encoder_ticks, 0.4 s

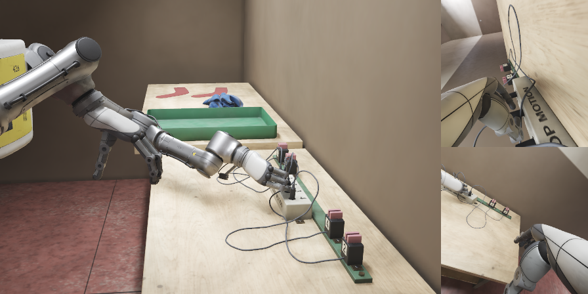R joints 54 72 -32 129 -116 91 -118, 510 -235 250, 0 0 -100, 100 0 0, 104, tips 9 -10 133, 25 112 135, 7 113 135, -11 113 131. L joints 39 36 -47 79 7 -20 -24, 844 212 68, 87 25 -43, -29 96 -3, 8, tips 17 -33 122, 18 -68 123, 7 -47 76, -11 -44 68. Torso joints 690. Base. Camera 832 -1175 599, -13 95 -29, 99 13 0
2666,2863,1683,3514,733,3088,703,104,9,-10,133,25,112,135,7,113,135,-11,113,131,2490,2455,1517,2942,2125,1822,1774,8,17,-33,122,18,-68,123,7,-47,76,-11,-44,68,690,0,0,2048

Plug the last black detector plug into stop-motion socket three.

2666,2863,1683,3515,733,3088,703,104,9,-10,133,25,112,135,7,113,135,-11,113,131,2446,2478,1532,3061,2091,1747,1796,14,16,-27,122,17,-73,124,7,-47,79,-11,-43,72,690,0,0,2048
